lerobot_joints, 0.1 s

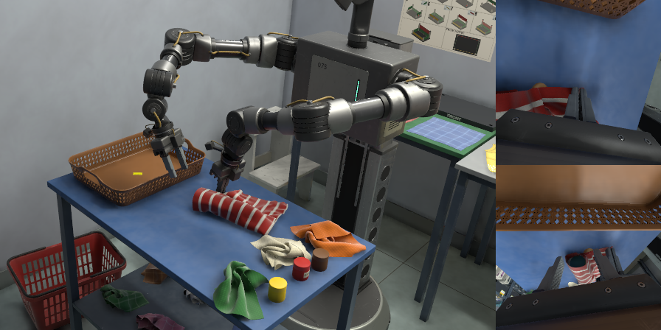R joints 96 39 -108 82 -65 28 30, 565 -260 98, -12 39 -91, -96 -29 0, 56. L joints 86 -17 -107 73 -57 0 91, 447 -184 16, 0 -28 -96, -100 0 0, 3. Torso joints 705. Base. Camera 1591 918 947, -67 -58 -47, -68 73 7
{"right_j1.pos": 95.8, "right_j2.pos": 38.7, "right_j3.pos": -107.6, "right_j4.pos": 81.8, "right_j5.pos": -65.1, "right_j6.pos": 27.9, "right_j7.pos": 29.8, "right_grip.pos": 51, "left_j1.pos": 85.9, "left_j2.pos": -17.3, "left_j3.pos": -107.4, "left_j4.pos": 73.5, "left_j5.pos": -57.2, "left_j6.pos": 0.2, "left_j7.pos": 91.4, "left_grip.pos": 2, "t1.pos": 705.2, "forward.pos": 0.0, "left.pos": 0.0, "turn_left.pos": 0.0}

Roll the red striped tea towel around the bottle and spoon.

{"right_j1.pos": 95.8, "right_j2.pos": 38.7, "right_j3.pos": -107.6, "right_j4.pos": 81.8, "right_j5.pos": -65.1, "right_j6.pos": 27.9, "right_j7.pos": 29.8, "right_grip.pos": 51, "left_j1.pos": 86.2, "left_j2.pos": -17.0, "left_j3.pos": -107.0, "left_j4.pos": 74.1, "left_j5.pos": -57.5, "left_j6.pos": 0.2, "left_j7.pos": 91.6, "left_grip.pos": 0, "t1.pos": 705.0, "forward.pos": 0.1, "left.pos": 0.0, "turn_left.pos": 0.0}
